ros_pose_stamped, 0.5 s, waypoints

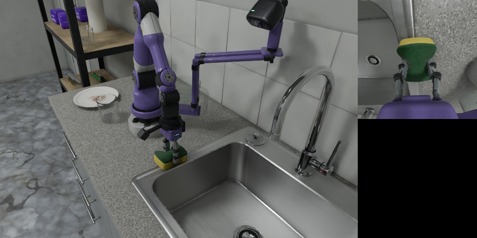R 170 127 932, 1 0 -100, -71 -71 -1, 40. Camera 810 286 1491, -82 -17 -54, -20 98 -1
pose: {position: {x: 0.1697, y: 0.1275, z: 0.9321}, orientation: {x: -0.924, y: 0.383, z: -0.006, w: 0.002}}
gripper: {position: 0.0397}

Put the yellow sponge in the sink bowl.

pose: {position: {x: 0.1486, y: 0.1484, z: 0.9296}, orientation: {x: -0.924, y: 0.382, z: -0.001, w: 0.001}}
gripper: {position: 0.0373}
